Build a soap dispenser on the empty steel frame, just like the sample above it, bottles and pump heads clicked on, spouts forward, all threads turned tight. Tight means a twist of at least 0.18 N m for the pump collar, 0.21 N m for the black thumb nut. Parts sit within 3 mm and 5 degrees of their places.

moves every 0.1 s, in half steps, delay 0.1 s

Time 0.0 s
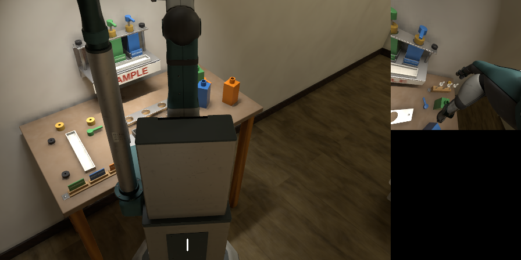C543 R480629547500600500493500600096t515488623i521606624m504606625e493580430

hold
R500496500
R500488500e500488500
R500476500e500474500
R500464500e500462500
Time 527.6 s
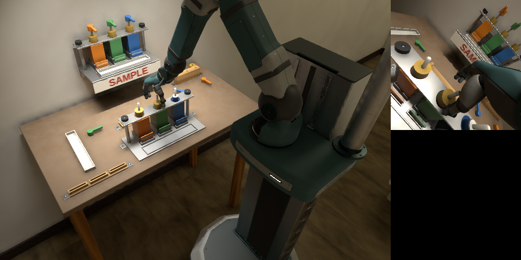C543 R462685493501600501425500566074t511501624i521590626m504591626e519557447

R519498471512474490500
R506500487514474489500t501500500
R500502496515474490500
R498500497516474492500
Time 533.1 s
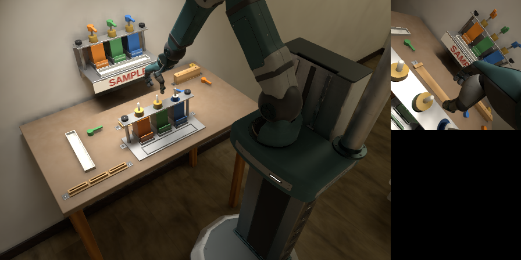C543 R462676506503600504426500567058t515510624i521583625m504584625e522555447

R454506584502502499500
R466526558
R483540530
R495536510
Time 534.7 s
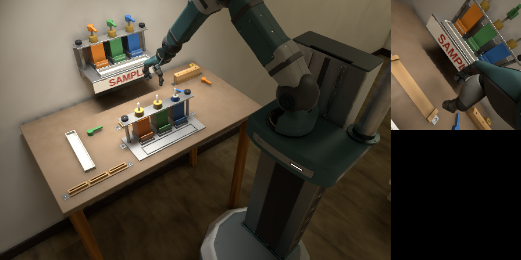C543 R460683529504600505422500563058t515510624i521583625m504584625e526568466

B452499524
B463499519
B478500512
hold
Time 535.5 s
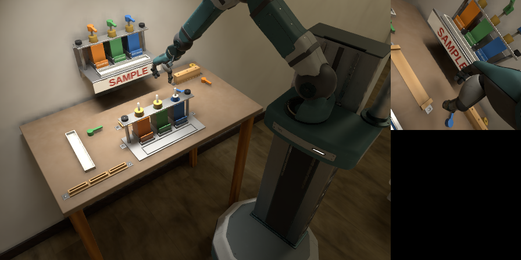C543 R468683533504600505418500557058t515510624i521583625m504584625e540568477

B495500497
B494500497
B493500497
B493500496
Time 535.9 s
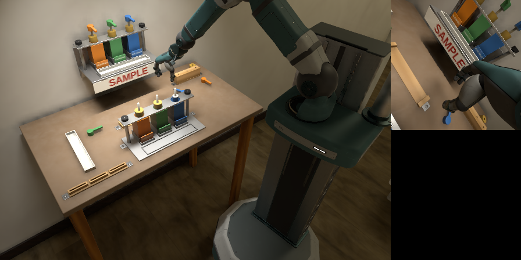C543 R471683536504600505418500558058t515510624i521583625m504584625e541568479

B492500496
B491500495
B490500495
B490500495
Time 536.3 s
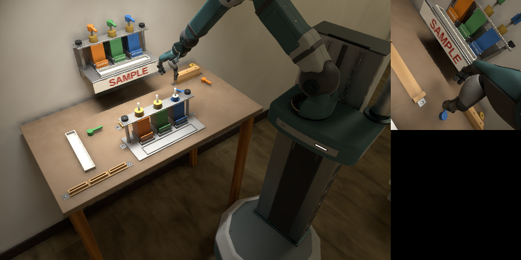C543 R474683541504600505419500559058t515510624i521583625m504584625e544568482

B490500495
B490500494
B489500494
B489500494
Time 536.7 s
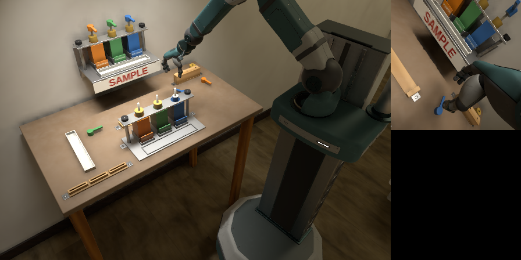C543 R479683546504600505420500560058t515510624i521583625m504584625e548568486

B489500495
B490500495
B490500495
B490500494
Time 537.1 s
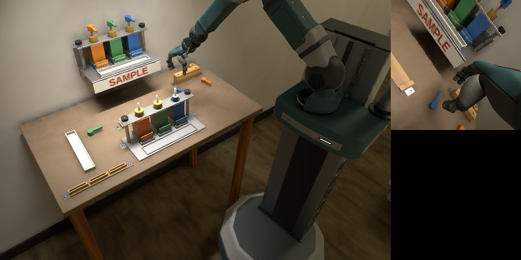C543 R484683551504600505421500561058t515510624i521583625m504584625e552568490

B490500495
B491500495
B492500496
B493500496
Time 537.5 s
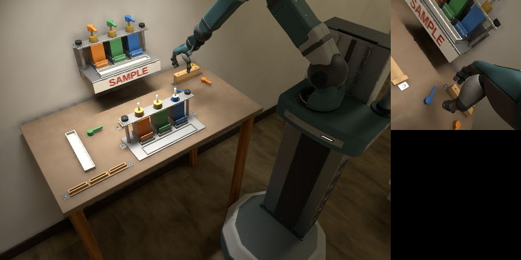C543 R488683556504600505422500563058t515510624i521583625m504584625e556568494

B493500497
B494500497
B495500497
B496500498
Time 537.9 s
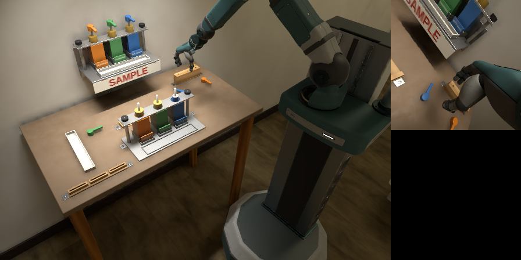C543 R491683559504600505423500563058t515510624i521583625m504584625e558568497

B497500499
hold
hold
hold
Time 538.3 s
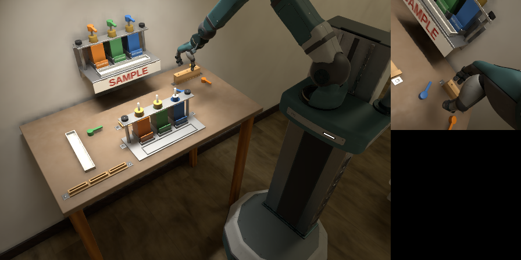C543 R493683560504600505423500564058t515510624i521583625m504584625e559568498

hold
hold
hold
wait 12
R499496524501504502500t501503500i500498500m500499500
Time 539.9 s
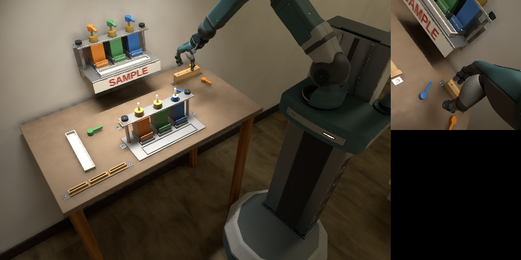C543 R492683560504600505423500564058t515510624i521583625m504584625e559568498

R499496550499508503500t501509500i500494500m500497500
R501510575499512503500t500504500i500497500m500498500
R503526590500516504500t500499500i500500501
R508532597502516506500
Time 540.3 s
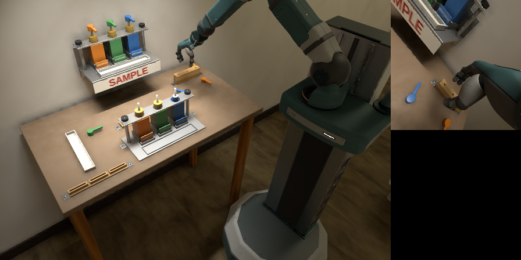C543 R492685572503600505428499569050t515516624i521579625m504582625e559573502

R510532598502516506500
R515532597502516506500
R518534598502516506500
R520532599502516506500
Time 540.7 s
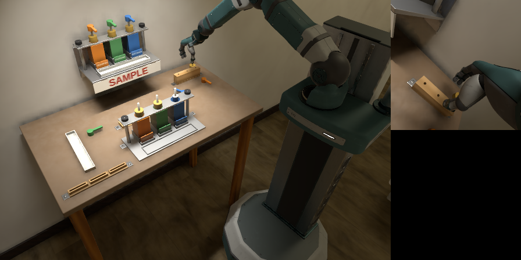C543 R494692593500600504437496577054t515513624i521581626m504582625e559586512

R523534595503514505500
R522546583503512505500
R520558568502512503500
R513558542
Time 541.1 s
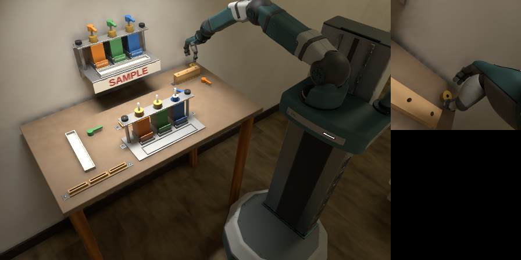C543 R498701611497600505445494583054t515512624i521581626m504582625e561604521

R507548519
R503532505
R501520502501502502500
R500512500
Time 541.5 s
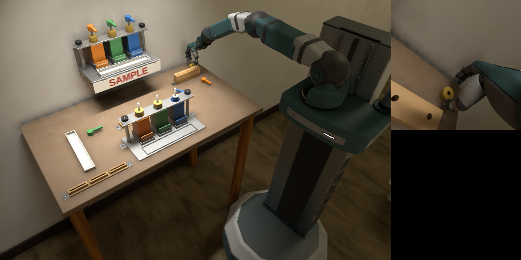C543 R500709615497600505447494585054t515512624i521581626m504582625e561618524

R500504500
R500500500
hold
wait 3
R500514500t500505500i500495499m500495500
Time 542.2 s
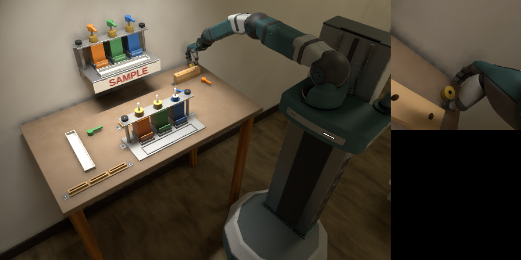C543 R500711616496600506447493585054t515512624i521581626m504582625e561619524

R500528500
R502530499t500505500i500495500m500495500
R500518500t500504500i500496500m500495500
R500510500t500504500i500496500m500495500
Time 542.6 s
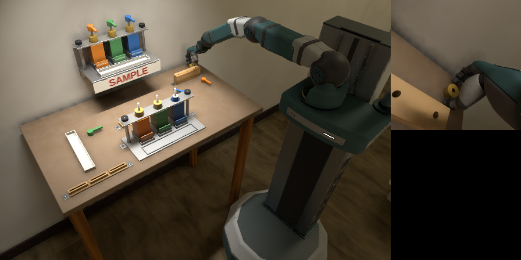C543 R500715616496600505447493585045t515517624i521577625m504577625e561623524

R500502500i500495500m500495500
Rt500504500i500495500m500495500
Rt500504500i500495500m500495500
Rt500504500i500495500m500495500
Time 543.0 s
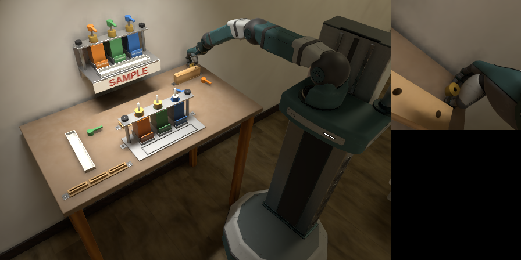C543 R500716616496600506447493585035t515521624i521571625m504571625e561624524

Rt500504500i500495500m500495500
Rt499500500i500499500m500499500
Rt500505499i500498499m500499499
Rt500509498i500496499m500498499
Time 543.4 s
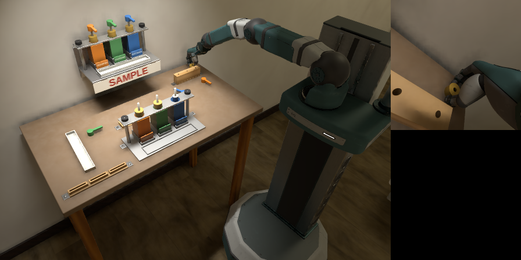C543 R500716616496600506447493585030t515522625i521567626m504567626e561624524

Rt501511498i500495499m500497499
R500494500
R499466498t501511498i500493498m500495498
R497434495t501510498
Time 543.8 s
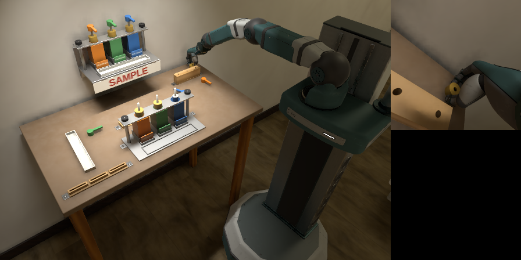C543 R500716616496600506447493585028t515524624i521567625m504567626e561624524

R490412480500496500500
R481406462500494500500
R471418440500492500500
R463436424499488498500
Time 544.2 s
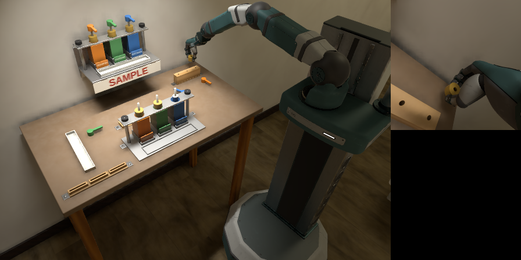C543 R497699612496600506446493584028t515524624i522567625m504567625e561606522

R459454410499486498500
R457464404499486498500
R460468400497486499500
R463468398497486499500
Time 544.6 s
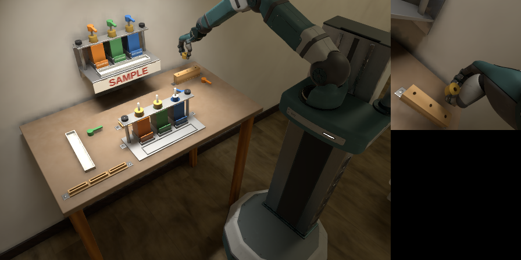C543 R489688593496600506438492578028t515524624i522567625m504567625e558588513

R468470397497486499500
R469470396499486498500
R473468394499484498500
R477468394499484498500
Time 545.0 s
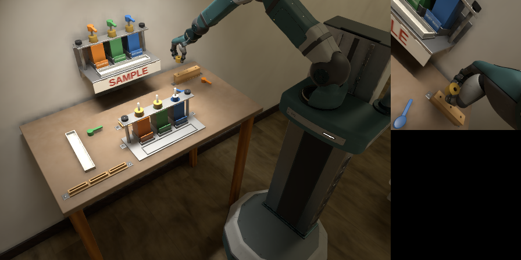C543 R483681572495600505430493571028t515524624i522567625m504567625e556575502

R480468391497484499500
R483466392498486501500
R489466393498484501500
R493466393499484498500
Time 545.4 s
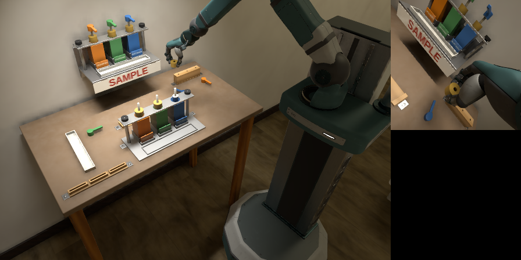C543 R479674549495600504422493562028t515524624i522567625m504567625e557564491

R498466392499484498500
R501466390499484498500
R505464392499484498500
R509466395499484498500
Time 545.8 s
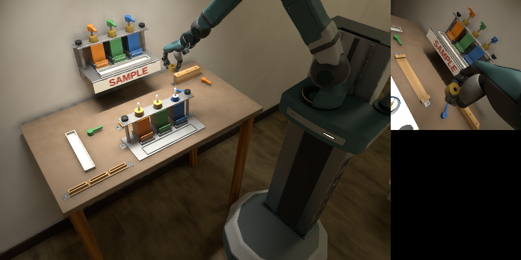C543 R479667527494600504415493552028t515524624i522567625m504567625e562555479

R513478394499484498500
R514496403499484498500
R508522435499490498500
R502540470
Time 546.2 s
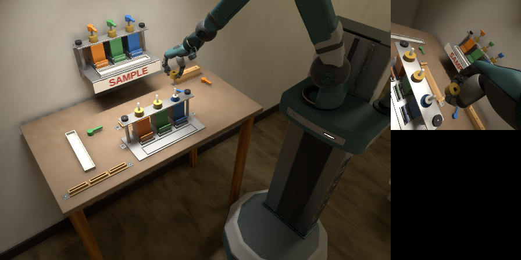C543 R482662505494600503409494542028t515524624i522567625m504567625e568548469

R498538489
R498524494500500500500
R500512496
R500506500500500500500
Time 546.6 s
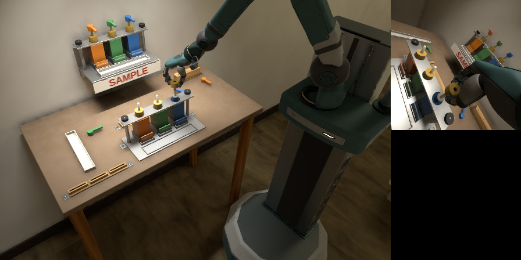C543 R482669502495600502409494540028t515524624i522567625m504567625e565550470

hold
R500500500
hold
hold
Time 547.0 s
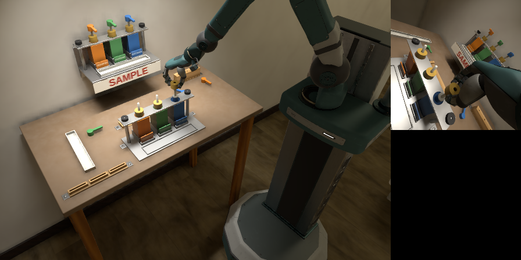C543 R482670502495600502409494540028t515524624i522567625m504567625e564551470

hold
R500518500497502499500
R501536502
R501536502
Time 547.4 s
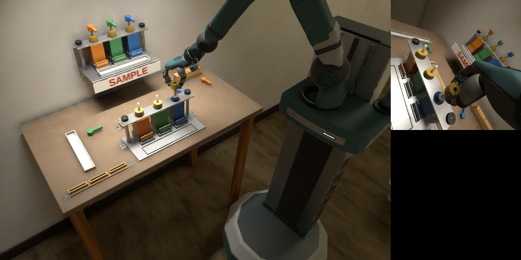C543 R482671501495600502409495541028t515524624i522567625m504567625e563551470

R500530500
R500528500t501511498i499493499m501496500
R500528500
R500526500
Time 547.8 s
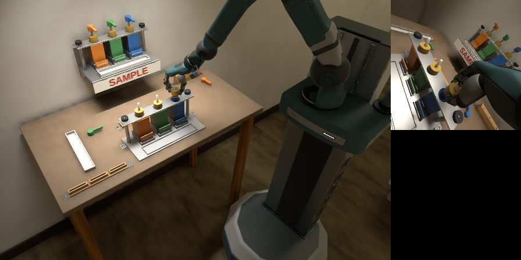C543 R482678501495600501409495541028t515524624i522567625m504567625e559555472

R500520500
hold
R500504500
hold
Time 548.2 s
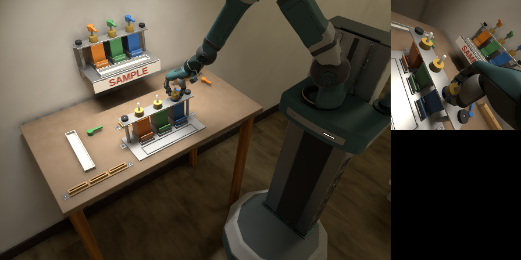C543 R482683502495600501409495541028t515524624i521567626m504567626e556557473

hold
R502500499t501508498i499495498m500496498
R500500500499500498500t500503500i500498500m500499500
R489502505498500497500t500499500i500501500m500501500
R479504511498500494500t500497500i500503500m500503500
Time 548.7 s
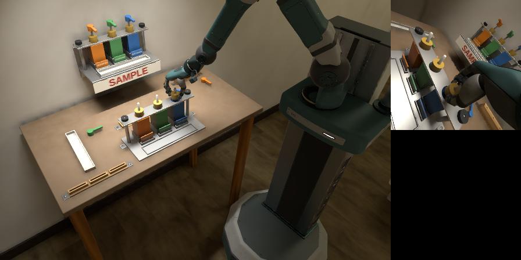C543 R482683502496600501409496541029t515523625i521567626m504567626e556557473

R471506514498498494500t500496500i500506500m500506500
R467506512500498496500t500487499i500517499m500517499
R462504496501496497500t500483499i500521500m500520500
R457504480500492500500t500487499m500516500
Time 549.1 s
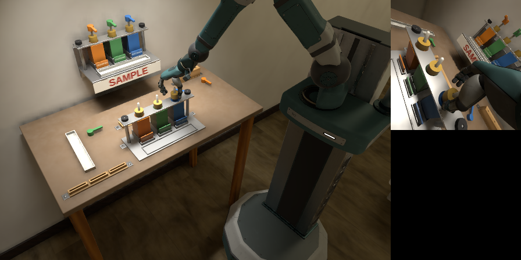C543 R477683503500600500408500540059t515504624i521579625m504579626e553560475

R455502489t501493499m500508499
R460500509t501498499m500503499
R476500532500504500500t500504501
R491500546500508500500t497507501
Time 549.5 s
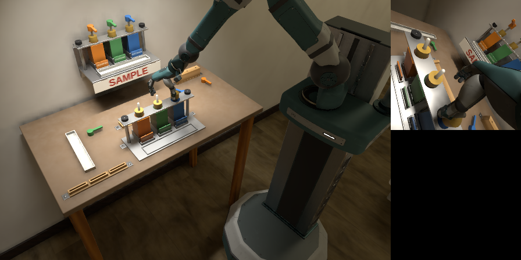C543 R469684503500600500407500538083t520493623i521591626m504591625e549563474

R513500546501508502500t492509501
R534502538501508502500t490506500
R548504512t487498499
R547504484t488491499
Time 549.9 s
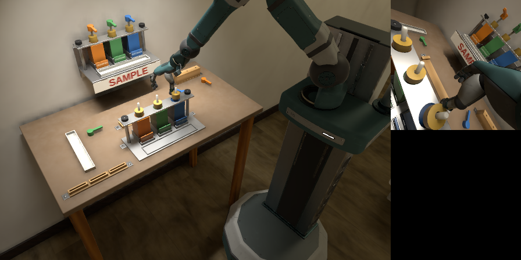C543 R472684513500600499410500544065t519511625i521591626m504591625e550564478

R527502461502494499500t493491499
R508502450500492500500t497493499
R486502452500490500500t503495500
R466500462500490500500t508498501
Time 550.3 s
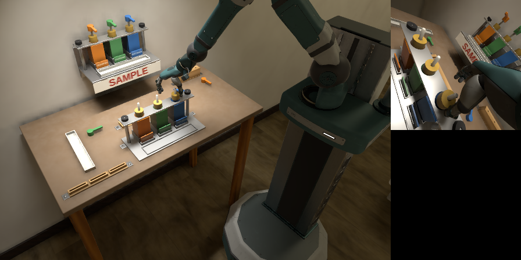C543 R476684505500600500409500540076t506500623i521591626m504591625e552561476

R457500485t509501501
R456500509t508505501
R472500534500504500500t504506501
R492500548500508500500t500506501
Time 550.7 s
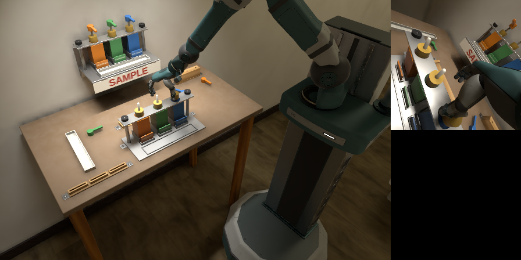C543 R468684503500600500407500537079t519497624i521591626m504591625e549564474

R514500548500510500500t494506501
R534502538500508500500t487503500
R545502511501504502500t488496499
R544502484t491492499
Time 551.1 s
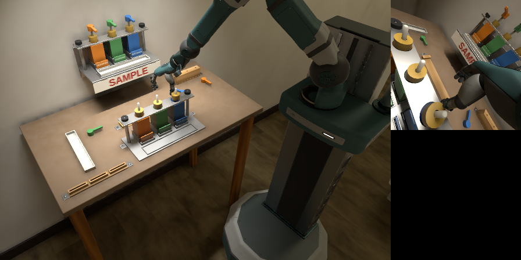C543 R472684512500600499410500544066t518510625i521591626m504591625e550564478

R527502461500496500500t495491499
R509502451499492498500t499491499
R486502452500490500500t505493500
R466500462500490500500t509497501
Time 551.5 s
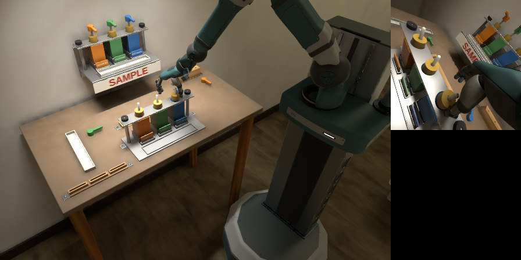C543 R476685505500600500409500540077t505499623i521591626m504591625e552561476

R457500485500494500500t509501501
R459500510t506504501
R474500533500504500500t503506501
R494500546500508500500t500507501
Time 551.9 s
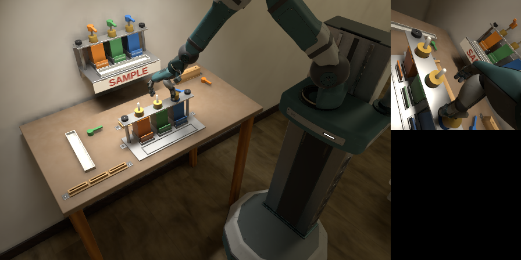C543 R468685503500600500407500537080t519496624i521591626m504591625e549564474

R516500547500510500500t495507501
R535500539500508500500t491504500
R546502516t489498500
R548504486t486490499
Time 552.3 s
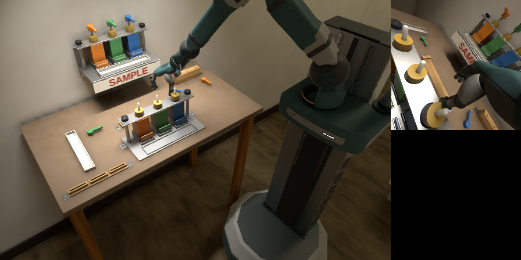C543 R472685512500600499410501544065t521511625i521591626m504591625e550564478

R529502460501496502500t491490499
R507502448500492500500t495490498
R485502450500490500500t502492499
R468500461500490500500t506497500
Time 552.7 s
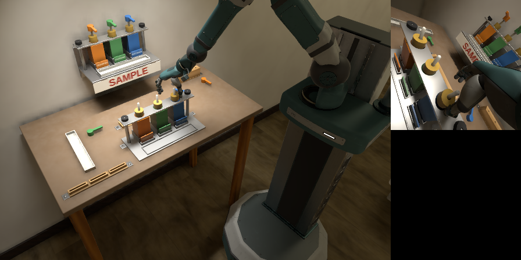C543 R476685505500600500408500540076t506500623i521591626m504591625e552561476

R457500485t508501501
R454498510t508505501
R471500533500504500500t504506501
R492500548500508500500t500506501
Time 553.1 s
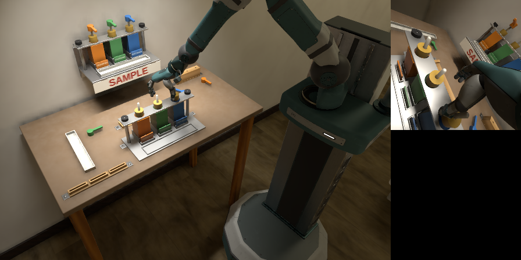C543 R468685503500600500407500537079t518497624i521591626m504591625e549564474

R517500549501510502500t495506501
R535500539501508502500t491503500
R545502511t488497499
R545502485t490492499
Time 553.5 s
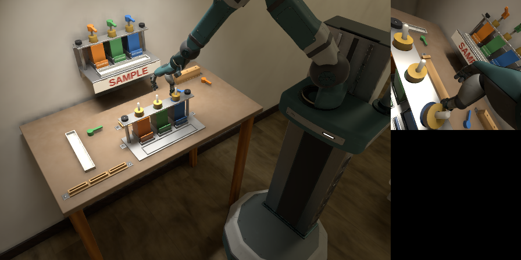C543 R472685512500600500410500544065t518511625i521591626m504591625e550565478

R528500463500496500500t495492499
R509500451500492500500t500493499
R486502452500490500500t504495500
R468500461500490500500t508497501
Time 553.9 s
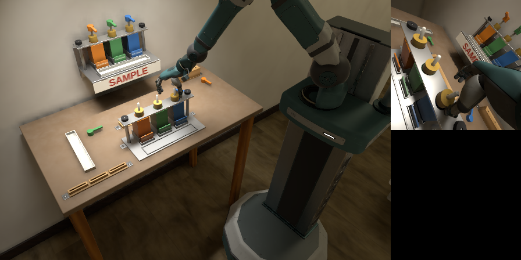C543 R476685505500600500408500540075t507501623i521591626m504591625e552561476

R455498486t508501501
R454500510t508504501
R471500533499504498500t504506501
R489498545500508500500t501507501
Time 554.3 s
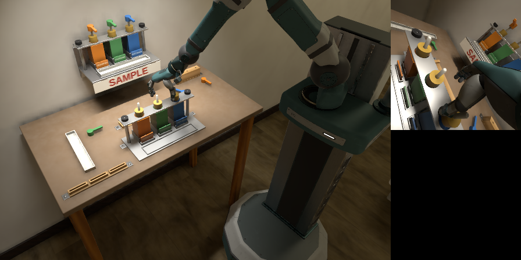C543 R468685503500600500407500537079t519497624i521591626m504591625e549564474

R498498534t496506500
Rt492505500
Rt491501500
R502500496500500500500t493499500
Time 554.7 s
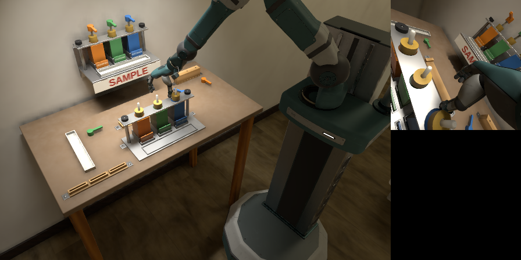C543 R467685509500600500409500540070t519506624i521591626m504591625e548566477

Rt493498500
R504500502t495496499
R519502514500504500500t495495499
R534502523500506500500t496494499
